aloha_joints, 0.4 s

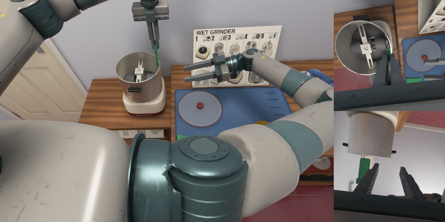R joints 53 62 -69 87 -26 64 -98, 573 -256 223, 0 97 -25, -100 0 1, 56. L joints 94 -5 -87 59 -88 94 -115, 671 -123 305, -1 0 -100, 1 -100 0, 7. Torso joints 794. Base. Camera 26 -210 767, 55 6 -83, 1 -100 -6
[1.640, -0.086, -1.516, 1.038, -1.532, 1.643, -2.007, 0.05, 0.919, 1.086, -1.209, 1.519, -0.457, 1.115, -1.712, 0.44, 0.794, 0.000, 0.000, 0.000]

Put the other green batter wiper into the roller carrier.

[1.637, -0.001, -1.525, 0.936, -1.543, 1.642, -2.192, 0.00, 1.103, 1.236, -1.474, 1.992, -1.196, 0.874, -1.093, 0.43, 0.794, 0.000, 0.000, 0.000]
